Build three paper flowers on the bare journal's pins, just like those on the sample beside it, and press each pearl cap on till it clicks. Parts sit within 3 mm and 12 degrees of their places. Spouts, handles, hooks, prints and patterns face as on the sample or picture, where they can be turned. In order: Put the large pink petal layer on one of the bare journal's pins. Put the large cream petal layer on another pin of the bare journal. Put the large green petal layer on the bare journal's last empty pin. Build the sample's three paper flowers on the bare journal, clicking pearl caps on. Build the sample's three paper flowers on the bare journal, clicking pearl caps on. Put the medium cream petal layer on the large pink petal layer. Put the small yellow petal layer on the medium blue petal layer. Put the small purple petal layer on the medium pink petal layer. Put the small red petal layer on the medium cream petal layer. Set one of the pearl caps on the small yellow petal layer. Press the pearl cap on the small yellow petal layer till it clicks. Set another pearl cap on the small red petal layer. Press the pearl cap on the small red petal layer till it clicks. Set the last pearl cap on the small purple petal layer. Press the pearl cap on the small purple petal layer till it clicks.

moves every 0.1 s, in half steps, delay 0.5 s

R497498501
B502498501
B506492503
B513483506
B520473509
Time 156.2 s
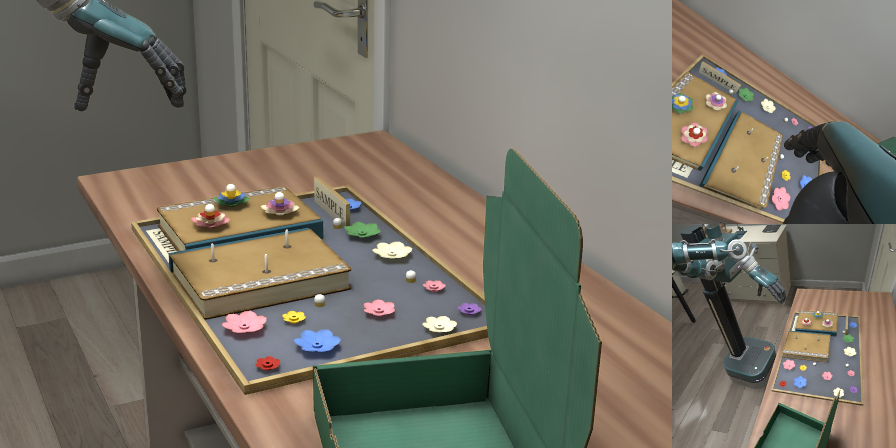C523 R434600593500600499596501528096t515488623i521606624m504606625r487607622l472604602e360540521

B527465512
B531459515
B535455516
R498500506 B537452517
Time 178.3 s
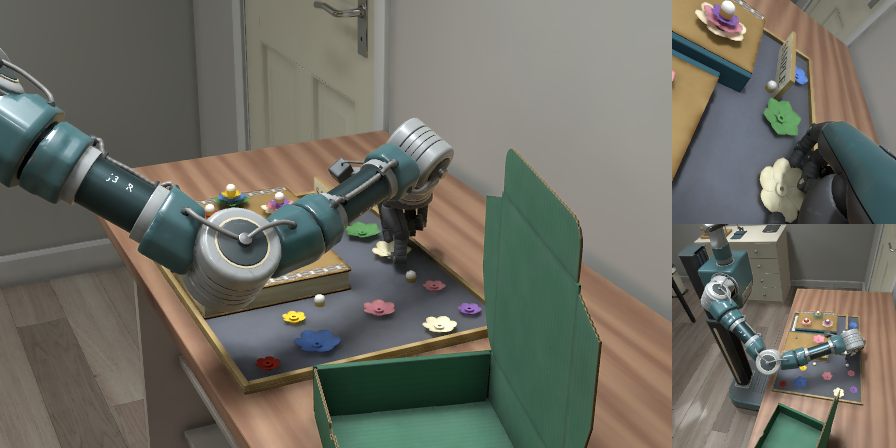C523 R521669620501600500487500599030t516516608i516578609m506544573r490540565l478539559e470632540

R497498501
R497496501
R497490501
R497486501
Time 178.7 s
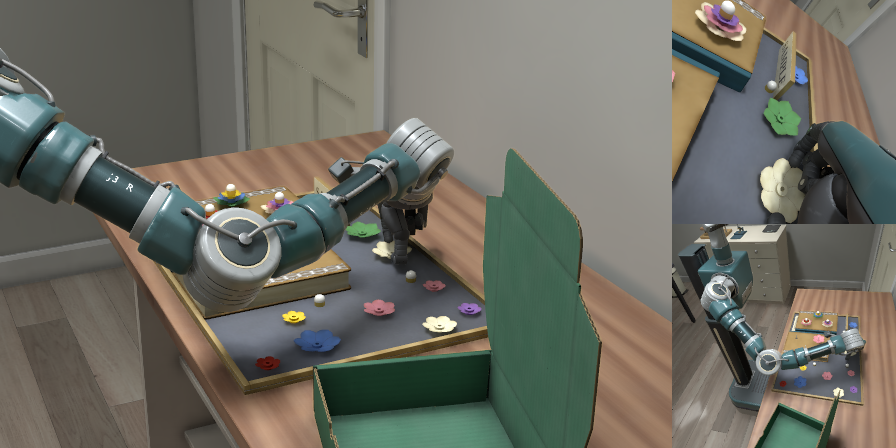C523 R521669620501600500487500599030t515516608i516578609m506544571r490541563l479539557e470632540

R498478499
R498472499
R497470501t500500499i500499499m500500504r500499503l501500503
R497474501t500499500i500500499m500500503
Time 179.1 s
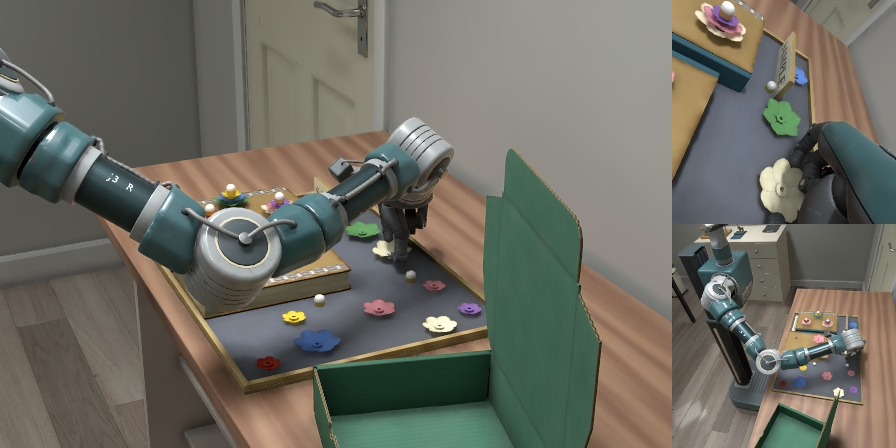C523 R521668620501600500487500599030t515516608i516578608m506544571r490541563l478539556e470632540

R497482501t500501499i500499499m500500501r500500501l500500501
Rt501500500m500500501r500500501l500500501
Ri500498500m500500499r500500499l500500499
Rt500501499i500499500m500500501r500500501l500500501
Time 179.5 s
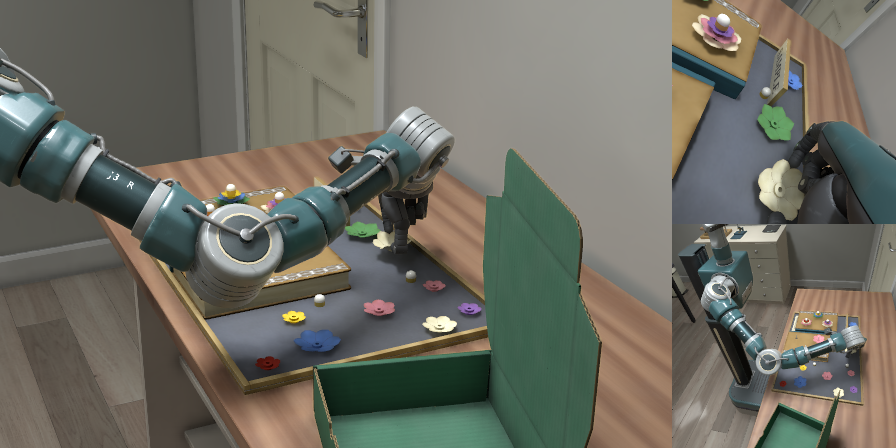C523 R521664620501600500487500599029t515516608i516577608m506544571r490541563l478539556e471631540

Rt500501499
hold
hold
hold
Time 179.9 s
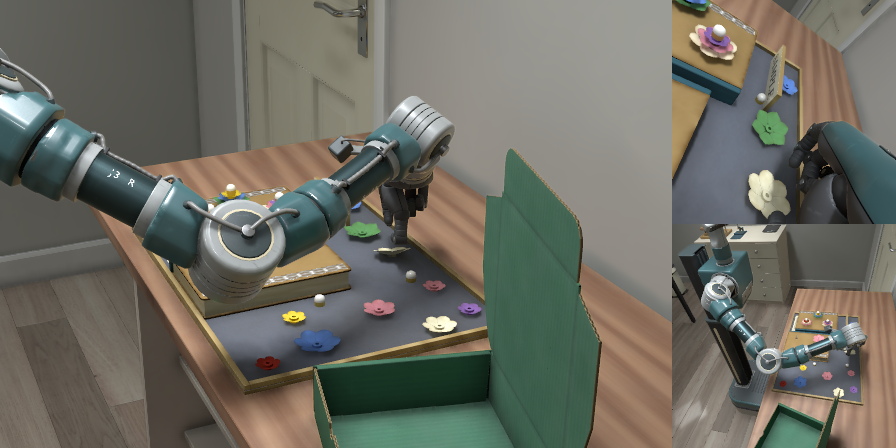C523 R521661620501600500487500599028t516517607i516576607m506544574r490540565l479539559e472629540

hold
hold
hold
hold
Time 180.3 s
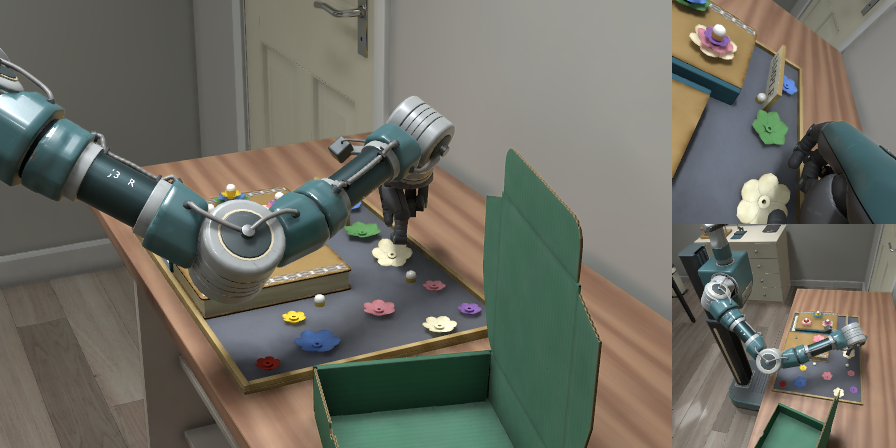C523 R521661620501600500487500599027t516518606i516575607m506544574r490540566l478539559e472629540

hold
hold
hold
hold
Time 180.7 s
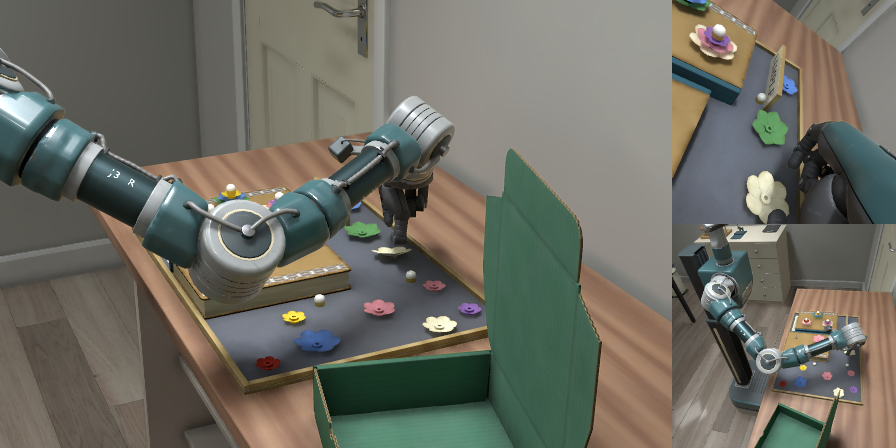C523 R521661620501600500487500599027t516518606i516575607m506544574r490540566l478539559e472629540

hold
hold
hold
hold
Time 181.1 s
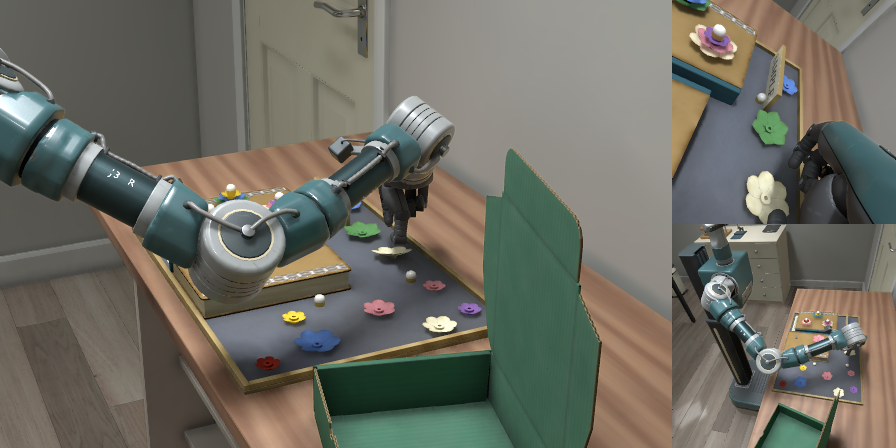C523 R521661620501600500487500599027t516518606i516575607m506544574r490540566l478539559e472629540

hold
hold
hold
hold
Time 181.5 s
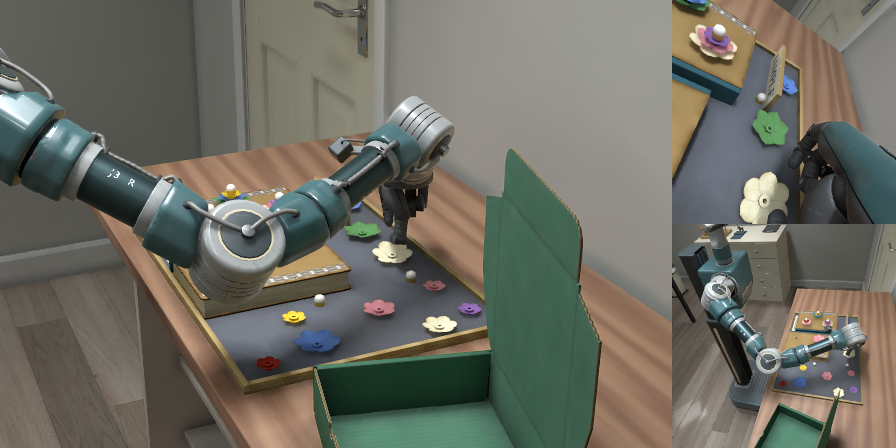C523 R521661620501600500487500599027t516518606i516575607m506544574r490540566l478539559e472629540

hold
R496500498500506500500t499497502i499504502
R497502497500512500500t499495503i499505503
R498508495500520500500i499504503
